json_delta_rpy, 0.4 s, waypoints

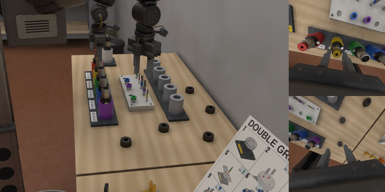R 381 -226 262, 0 0 -100, 49 -87 0, 43. L 352 212 156, 0 0 -100, -20 -98 0, 36. Base. Camera -64 -1193 738, 38 80 -47, 92 -40 6

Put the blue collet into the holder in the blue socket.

{"right": {"position": {"x": -0.1, "y": -0.1, "z": 0.1}}, "left": {"position": {"x": 37.3, "y": -20.1, "z": 10.2}, "rotation": {"roll": 0.0, "pitch": -0.1, "yaw": 0.0}, "grip": 0.41}, "base": {"forward": 0.1, "left": 0.0, "turn_left": 0.0}}
